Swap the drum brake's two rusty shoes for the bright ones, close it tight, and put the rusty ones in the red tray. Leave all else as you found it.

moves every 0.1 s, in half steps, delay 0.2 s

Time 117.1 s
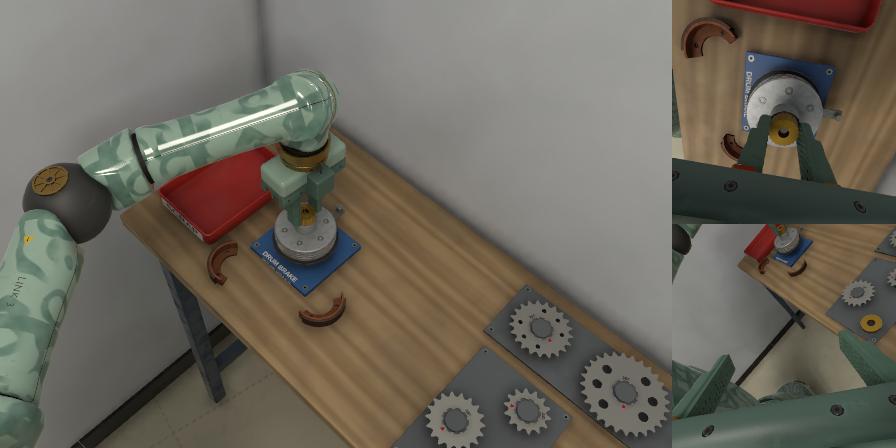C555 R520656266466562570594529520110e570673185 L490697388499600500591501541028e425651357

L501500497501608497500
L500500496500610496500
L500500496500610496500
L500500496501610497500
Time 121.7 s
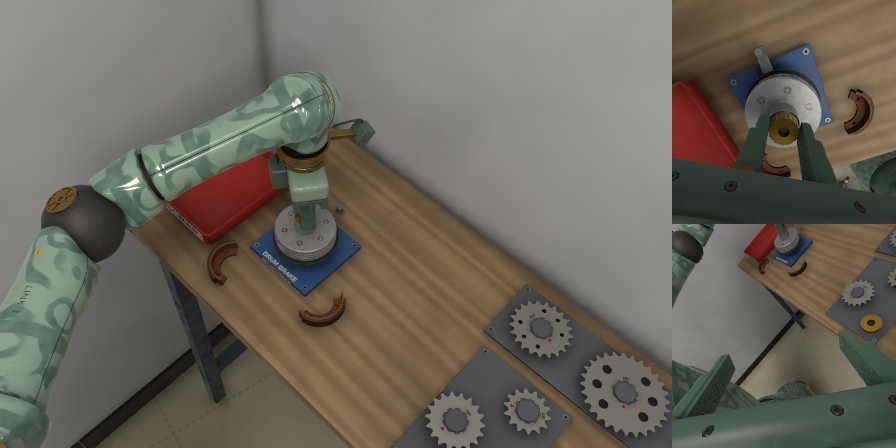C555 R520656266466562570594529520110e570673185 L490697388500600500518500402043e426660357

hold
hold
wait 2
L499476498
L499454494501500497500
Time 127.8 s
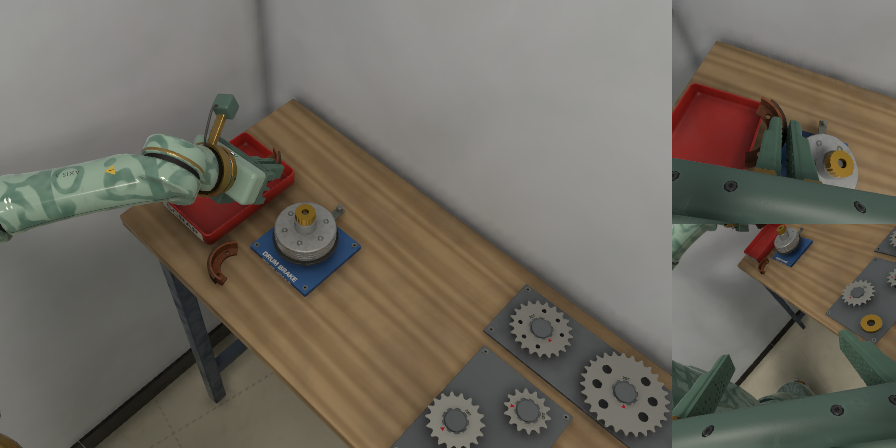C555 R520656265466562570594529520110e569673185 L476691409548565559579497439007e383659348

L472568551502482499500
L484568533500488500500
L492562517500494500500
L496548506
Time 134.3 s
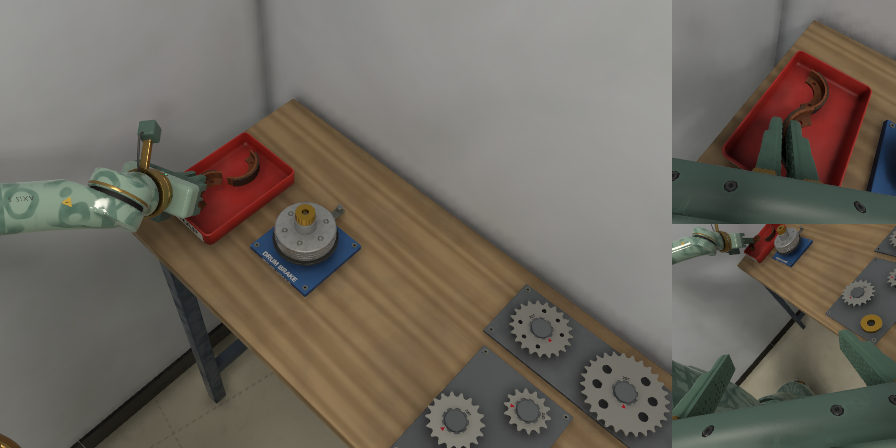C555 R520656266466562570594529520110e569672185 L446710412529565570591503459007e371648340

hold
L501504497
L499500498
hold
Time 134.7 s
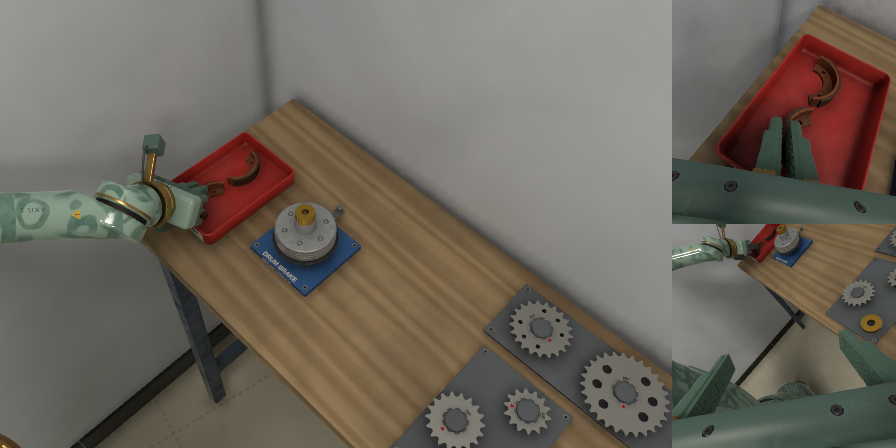C555 R520656266466562570594529520110e569672185 L446714412529565570591503459007e372649341

hold
L499502498
L499506498
L500504500
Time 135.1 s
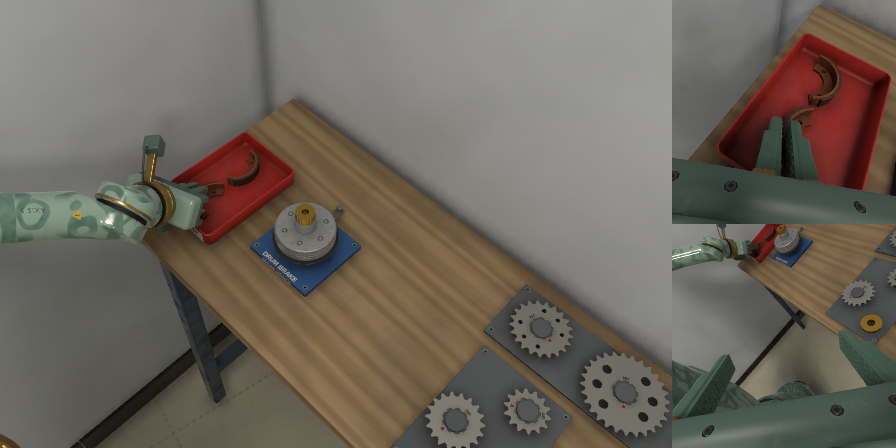C555 R520656266466562570594529520110e569672185 L446715412529565570591503459007e372649341

hold
hold
L500504500500500500512
hold
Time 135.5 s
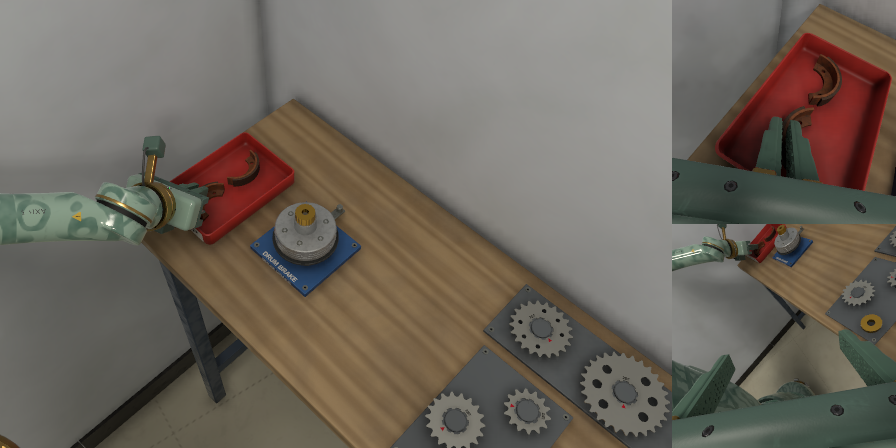C555 R520656265466562570594529520110e569672185 L446715412529565570591503459007e372649341

hold
hold
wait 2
L498472496
L496442491501500497540
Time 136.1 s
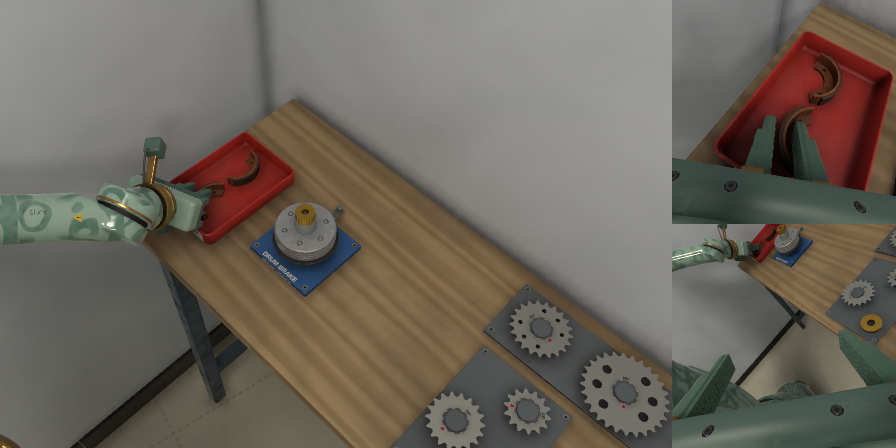C555 R520656266466562570594529520110e569672185 L446715412529565570591503459019e372650341

L493418475505502496540
L490406461507502495540
L486404452508502492535e463446450
L485410450508502492500
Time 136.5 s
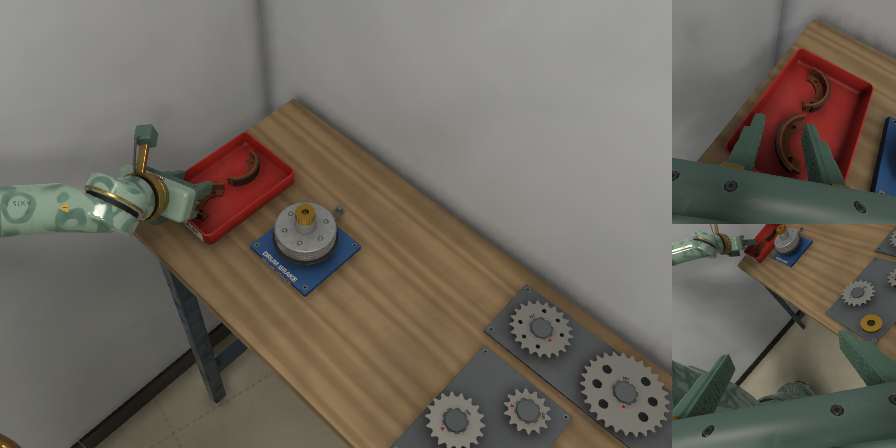C555 R520656266466562570594529520110e569672185 L445699407531562572591502459059e367640335

L487428460507502495500
L492450471
L496474486
L498492496
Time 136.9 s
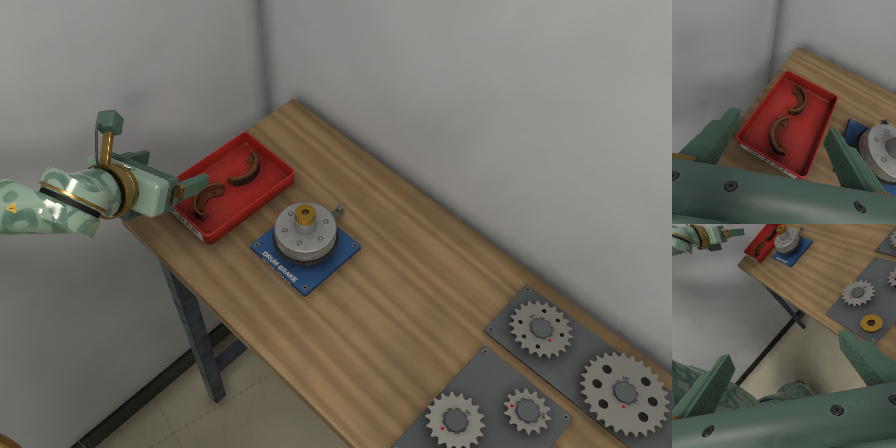C555 R520656265466562570594529520110e570673185 L442683398534558574591501458090e361631326

hold
hold
hold
hold
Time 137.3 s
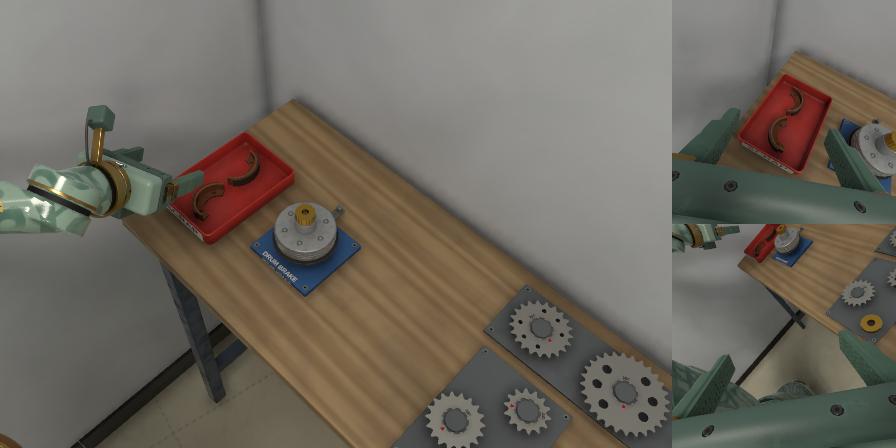C555 R520656266466562570594529520110e570673185 L442682398534558574591501458090e361630325

hold
hold
hold
hold
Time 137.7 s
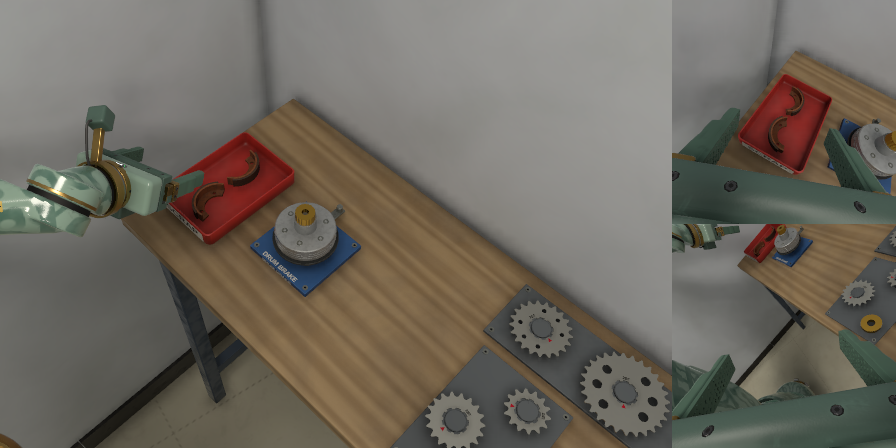C555 R520656266466562570594529520110e570673185 L442682398534558574591501458090e361630325

hold
hold
hold
hold
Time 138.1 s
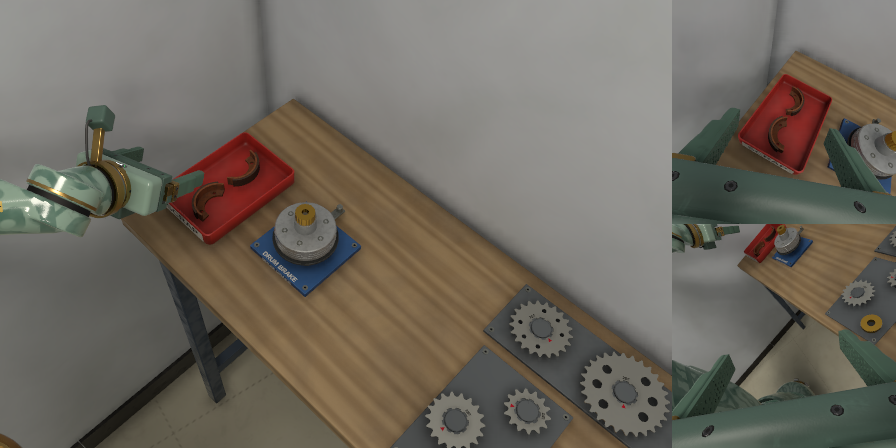C555 R520656265466562570594529520110e570673185 L442682398534558574591501458090e361630325

done
